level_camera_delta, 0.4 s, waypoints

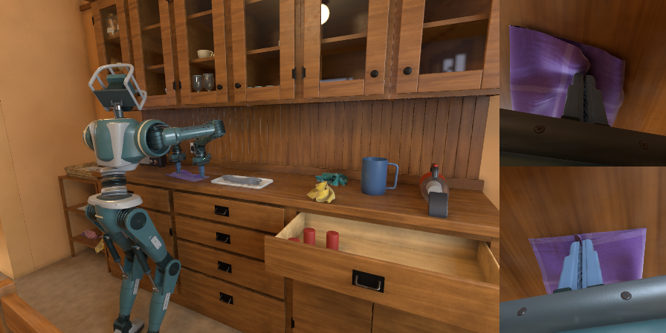R -317 389 1700, 0 100 0, -52 0 -86, 2. L -506 389 1850, 0 100 0, 62 0 78, 2. Base. Camera 599, -1 20 98, 100 3 0

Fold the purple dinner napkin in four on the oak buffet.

R501504503500500500501 L502503502500500500501 B500500500
